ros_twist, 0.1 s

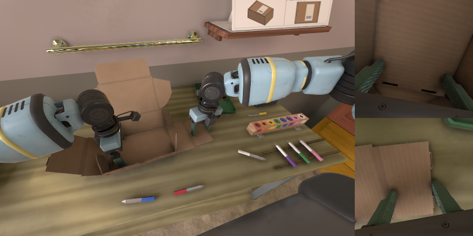R 515 -216 14, 1 4 -100, 13 -99 -4, 63. L 514 100 15, 0 0 -100, -100 -4 0, 105. Base. Head -17 46. Camera 224 -24 432, 67 -20 -72, -29 -96 0

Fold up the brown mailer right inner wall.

right_twist: {linear: {x: -0.005, y: -0.001, z: 0.019}, angular: {x: 0.17, y: -0.87, z: -0.11}}
right_gripper: {position: 0.062}
left_twist: {linear: {x: 0.000, y: 0.000, z: 0.000}, angular: {x: 0.00, y: 0.00, z: 0.00}}
left_gripper: {position: 0.105}
cmd_vel: {linear: {x: 0.000, y: 0.000}, angular: {z: 0.00}}
head: {pan: 0.00, tilt: 0.00}
